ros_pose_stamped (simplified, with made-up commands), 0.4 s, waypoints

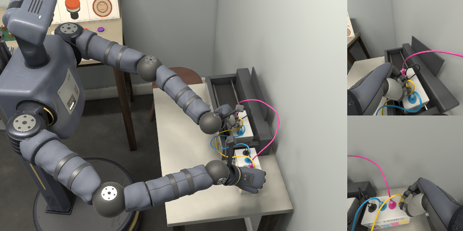R 759 -168 119, 13 58 -81, 98 -22 0, 1, tips 17 35 124, 18 56 126, 6 45 63, -10 43 56, -22 42 51. L 705 49 119, 56 14 -81, 21 -98 -2, 1, tips 16 -35 124, 16 -56 125, 7 -45 63, -10 -43 56, -22 -41 51. Base. Camera 595 -853 1190, -9 65 -76, 99 10 -3
right_pose: {position: {x: 0.7594, y: -0.1677, z: 0.1187}, orientation: {x: -0.743, y: -0.594, z: -0.240, w: 0.195}}
right_gripper: {position: 0.0006}
right_thumb: {thumb_x: 0.0169, thumb_y: 0.0351, thumb_z: 0.1239}
right_index: {index_x: 0.0178, index_y: 0.0561, index_z: 0.1256}
right_middle: {middle_x: 0.0060, middle_y: 0.0454, middle_z: 0.0626}
right_ring: {ring_x: -0.0099, ring_y: 0.0431, ring_z: 0.0562}
right_little: {little_x: -0.0216, little_y: 0.0416, little_z: 0.0510}
left_pose: {position: {x: 0.7053, y: 0.0495, z: 0.1185}, orientation: {x: -0.947, y: -0.098, z: -0.302, w: 0.044}}
left_gripper: {position: 0.0006}
left_thumb: {thumb_x: 0.0160, thumb_y: -0.0350, thumb_z: 0.1241}
left_index: {index_x: 0.0161, index_y: -0.0558, index_z: 0.1254}
left_middle: {middle_x: 0.0067, middle_y: -0.0453, middle_z: 0.0632}
left_ring: {ring_x: -0.0102, ring_y: -0.0433, ring_z: 0.0561}
left_little: {little_x: -0.0219, little_y: -0.0414, little_z: 0.0507}
base: {forward: 0.0000, left: 0.0000, turn_left: 0.000}

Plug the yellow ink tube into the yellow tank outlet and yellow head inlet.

right_pose: {position: {x: 0.7596, y: -0.1689, z: 0.1088}, orientation: {x: -0.735, y: -0.584, z: -0.269, w: 0.215}}
right_gripper: {position: 0.0000}
right_thumb: {thumb_x: 0.0168, thumb_y: 0.0521, thumb_z: 0.1180}
right_index: {index_x: 0.0195, index_y: 0.0392, index_z: 0.1186}
right_middle: {middle_x: 0.0060, middle_y: 0.0454, middle_z: 0.0625}
right_ring: {ring_x: -0.0100, ring_y: 0.0434, ring_z: 0.0559}
right_little: {little_x: -0.0209, little_y: 0.0415, little_z: 0.0518}
left_pose: {position: {x: 0.7079, y: 0.0497, z: 0.1155}, orientation: {x: -0.949, y: -0.098, z: -0.297, w: 0.043}}
left_gripper: {position: 0.0002}
left_thumb: {thumb_x: 0.0151, thumb_y: -0.0530, thumb_z: 0.1181}
left_index: {index_x: 0.0191, index_y: -0.0377, index_z: 0.1184}
left_middle: {middle_x: 0.0066, middle_y: -0.0453, middle_z: 0.0631}
left_ring: {ring_x: -0.0103, ring_y: -0.0434, ring_z: 0.0559}
left_little: {little_x: -0.0216, little_y: -0.0414, little_z: 0.0506}
